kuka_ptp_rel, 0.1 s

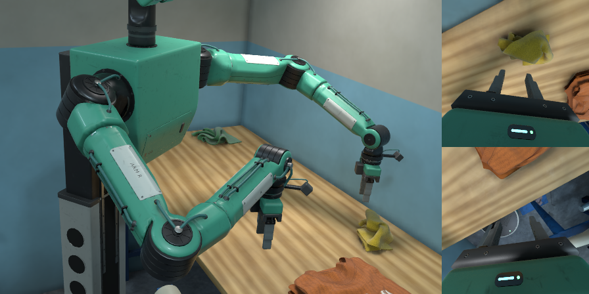R joints 61 26 -76 115 66 -102 49, 461 -52 1019, 0 -1 -100, 55 -84 1, 62. L joints 80 59 -104 77 90 -68 41, 624 487 947, -1 -1 -100, 37 -93 1, 46. Torso joints 781. Base. Camera 798 -1107 1696, -38 85 -37, 90 43 6

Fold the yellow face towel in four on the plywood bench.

L: PTP_REL {A1 -0.49, A2 -0.10, A3 0.18, A4 -0.95, A5 -0.11, A6 0.37, A7 3.13}
L: GRIP(42.7)
